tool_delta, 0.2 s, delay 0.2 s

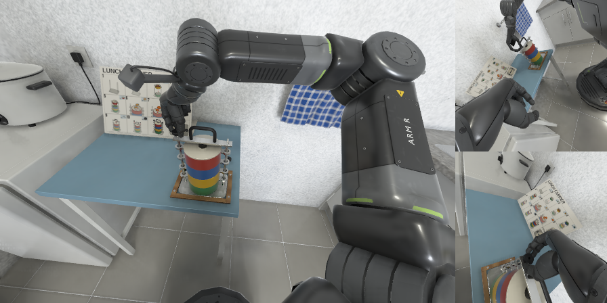R -120 247 351, 0 100 0, -65 0 76, 19, tips 14 30 124, 23 65 125, 6 64 125, -10 43 56, -22 42 51. L -457 180 16, 1 100 0, -70 1 -72, 5, tips 15 -32 124, 15 -62 126, 6 -43 74, -10 -40 66, -22 -39 59. Base. Head -31 35. Camera 1282, 5 67 74, 100 -8 0

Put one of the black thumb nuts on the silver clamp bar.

R500499505500500500485t501516495i499493498m500491496r500500500l501500501 L500500500500500500501t500500500i500500500m500500500r500500501l500501500 B500500500
